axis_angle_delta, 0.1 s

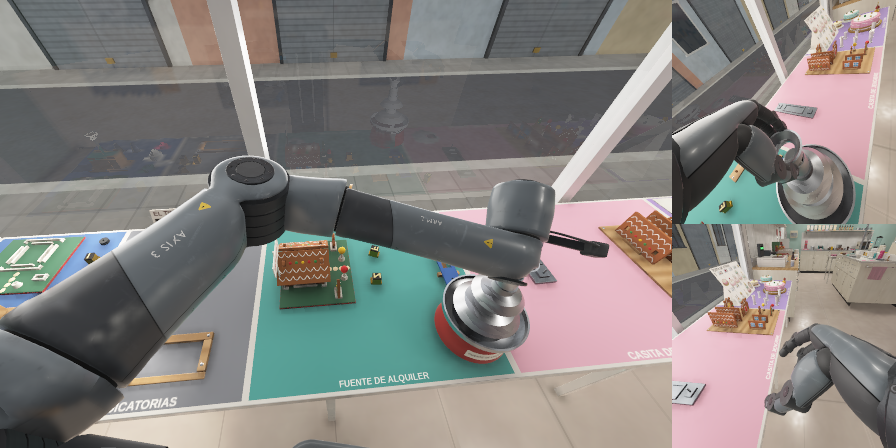R 346 -606 252, 59 1 -81, 1 -100 0, 42, tips 17 7 123, 27 86 125, 6 44 75, -13 40 67. L 478 -313 299, -12 -22 -97, -87 49 0, 40, tips 16 -17 123, 26 -74 125, 6 -73 125, -14 -43 56. Base. Camera 130 9 729, 69 8 -72, 11 -99 0

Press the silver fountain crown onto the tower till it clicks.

right position: 0.0 0.0 0.0; gripper: 4.2; thumb: 0.0 0.0 0.0; index: 0.0 0.0 0.0; middle: 0.0 0.0 0.0; ring: 0.0 0.0 0.0
left position: 0.0 0.0 0.0; rotation: -0.34 -0.19 0.92 0.1; gripper: 2.5; thumb: 0.1 -0.8 -0.1; index: 0.0 0.5 0.0; middle: 0.0 0.6 -0.1; ring: 0.0 0.0 0.0
base: 0.0 0.0 0.0
